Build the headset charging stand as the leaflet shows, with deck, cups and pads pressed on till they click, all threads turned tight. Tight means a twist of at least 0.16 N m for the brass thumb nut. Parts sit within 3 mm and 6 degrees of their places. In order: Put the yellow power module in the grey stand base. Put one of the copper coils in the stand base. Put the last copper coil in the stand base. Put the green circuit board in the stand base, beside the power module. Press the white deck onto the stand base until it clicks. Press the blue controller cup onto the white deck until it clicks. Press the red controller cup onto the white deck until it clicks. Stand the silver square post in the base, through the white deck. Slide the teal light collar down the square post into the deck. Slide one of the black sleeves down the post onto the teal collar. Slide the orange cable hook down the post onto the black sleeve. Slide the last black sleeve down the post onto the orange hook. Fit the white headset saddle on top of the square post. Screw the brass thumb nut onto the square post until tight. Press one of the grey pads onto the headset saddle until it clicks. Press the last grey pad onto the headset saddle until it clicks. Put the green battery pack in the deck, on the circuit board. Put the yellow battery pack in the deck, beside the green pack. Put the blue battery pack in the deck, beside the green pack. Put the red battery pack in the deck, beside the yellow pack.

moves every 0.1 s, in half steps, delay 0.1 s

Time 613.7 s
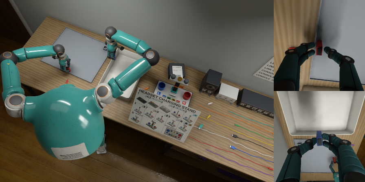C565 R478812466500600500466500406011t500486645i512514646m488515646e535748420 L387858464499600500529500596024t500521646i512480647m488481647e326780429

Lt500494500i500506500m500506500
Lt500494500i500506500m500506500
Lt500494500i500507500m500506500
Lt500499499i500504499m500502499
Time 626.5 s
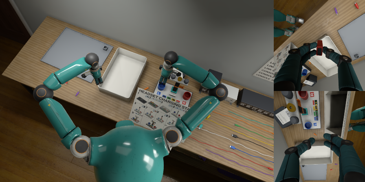C565 R560789409500600500462500408023t500479646i512519647m488520646e619742367 L455800409501600500453500588011t500515645i512487647m488487647e399749362

hold
hold
B500500496
B500498487
B500496476
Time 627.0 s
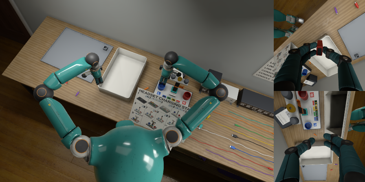C565 R562790409500600500461500408023t500479646i512519647m488520646e621742365 L457800410501600500454500589011t500515645i512487647m488487647e400749363

B500495465
B500494455
B500493447
B499492439
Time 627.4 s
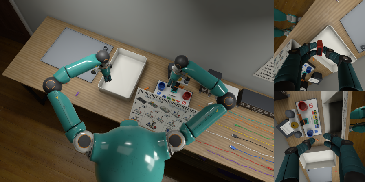C565 R578790401500600500449500414023t500479646i512519647m488520646e631742350 L475800416501600500466500594011t500515645i512487647m488487647e412749377

B499491431
B499490427
B499489423
B499489422
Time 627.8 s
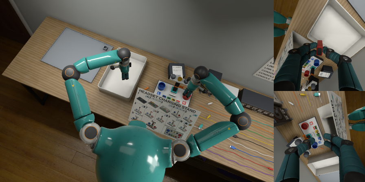C565 R603790383500600500432500427023t500479646i512519647m488520646e644742322 L506800420500600500487500599011t500515645i512487647m488487647e436749395

B500489420
B500489421
B499490423
B499490428
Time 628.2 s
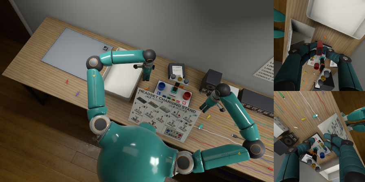C565 R626790358500600500416500445023t500479646i512519647m488520646e651742289 L540800417500600500511500599011t500515645i512487647m488487647e466749409

B499491433
B499492440
B500493448
B500494457
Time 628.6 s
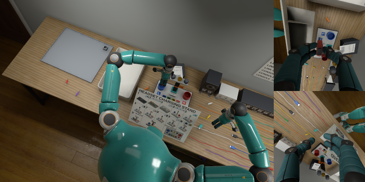C565 R639790335500600500408500461023t500479646i512519647m488520646e650742263 L565800409500600500529500596011t500515645i512487647m488486647e491749415

B500496467
B500497478
B500498489
hold
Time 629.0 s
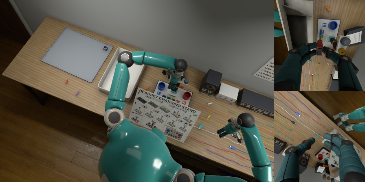C565 R642790325500600500405500468023t500479646i512519647m488520646e649742253 L574800405500600500536500593011t500515645i512487647m488486647e501749416

hold
L502504499
L511522498
L526546493
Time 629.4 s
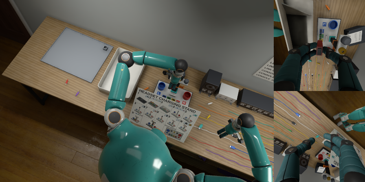C565 R642789326500600500405500468023t500479646i512519647m488520646e649742253 L575802405500600500536500593011t500515645i512487647m488486647e502750416

L540576489
L550596488
L556608485500502497500
L558610484
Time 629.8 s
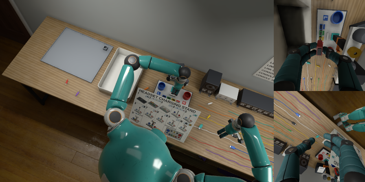C565 R642790326500600500405500468023t500479646i512519647m488520646e649742253 L585821402501600499536500593011t500515645i512487647m488486647e512760416

L555612484
L549604486
L533586489
L516566494
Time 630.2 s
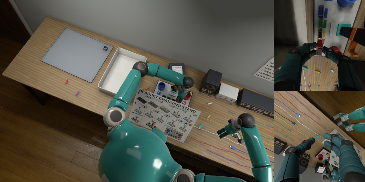C565 R642790326500600500405500468023t500479646i512519647m488520646e649742253 L596843399501600499536500593011t500515645i512487647m488486647e523772413

L504536499
hold
hold
hold
hold
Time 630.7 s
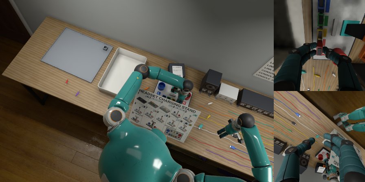C565 R642790326500600500405500468023t500479646i512519647m488520646e649742253 L596848399501600500536500593011t500515645i512487647m488486647e524775412

L497506500
L497512500
L499510498
hold
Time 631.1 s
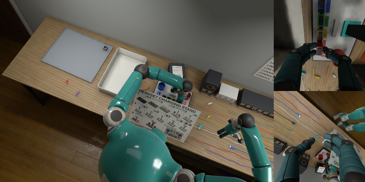C565 R642790326500600500405500468023t500479646i512519647m488520646e649742253 L596850399501600500536500593011t500515645i512487647m488486647e524776412

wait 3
L500502500
L500504500
L500510500
L500514500
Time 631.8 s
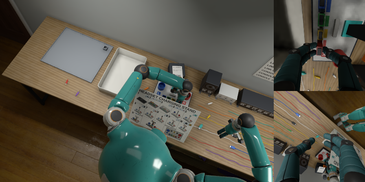C565 R642790326500600500405500468023t500479646i512519647m488520646e649742253 L596850399501600500536500593011t500515645i512487647m488486647e524776412

L500512500
hold
hold
hold
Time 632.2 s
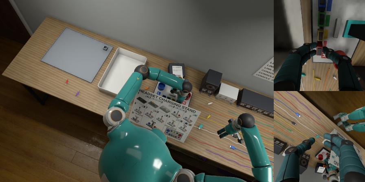C565 R642790326500600500405500468023t500479646i512519647m488520646e649742253 L596852399501600500536500593011t500515645i512487647m488486647e524777412

L500508500
L500518500
L500520500
L500516500
hold
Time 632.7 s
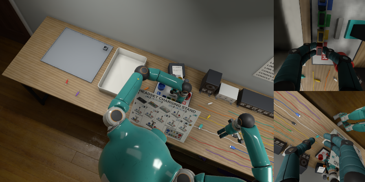C565 R642790326500600500405500468023t500479646i512519647m488520646e649742253 L596856399501600500536500593011t500515645i512487647m488486647e525779412

hold
Lt500487495i500511495m500511496
hold
Lt500490496i500508497m500508497
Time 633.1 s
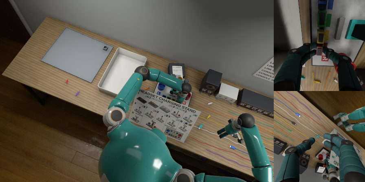C565 R642790326500600500405500468023t500479646i512519647m488520646e649742253 L596856399501600500536500593011t500515645i512487647m488487647e525780412

Lt500497499i500503499m500503499
Lt500501500i500499500m500499500
Lt500502500i500498500m500498500
Lt500503500i500497500m500496500
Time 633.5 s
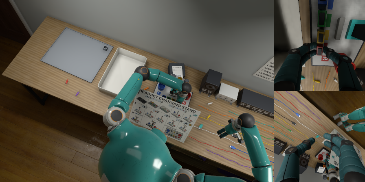C565 R642790326500600500405500468023t500479646i512519647m488520646e649742253 L596856399501600500536500593014t500517646i512486647m488485647e525780412

Lt500504500i500496500m500496500
Li500496500m500496500
hold
hold
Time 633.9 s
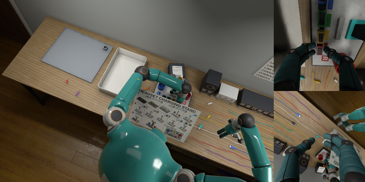C565 R642790326500600500405500468023t500479646i512519647m488520646e649742253 L596856399501600500536500593022t500521646i512481647m488481647e525780412

hold
L500498500
L500484500
L500462500e497472503
L500436500
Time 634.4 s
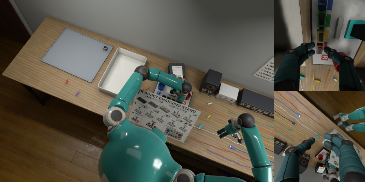C565 R642790326500600500405500468023t500479646i512519647m488520646e649742253 L596852399502600500536500593023t500521646i512481647m488480647e524777412

L498414501
L492392507
L479382513500498500500
L447396528500494500500
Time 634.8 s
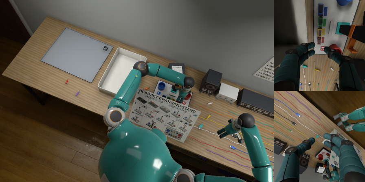C565 R642790326500600500405500468023t500479646i512519647m488520646e649742253 L594831400502600500536499593023t500521646i512481647m488480647e520765414

L416418544498490501500
L403430553500490503500
L398430557500490503500
L401430554500490503500
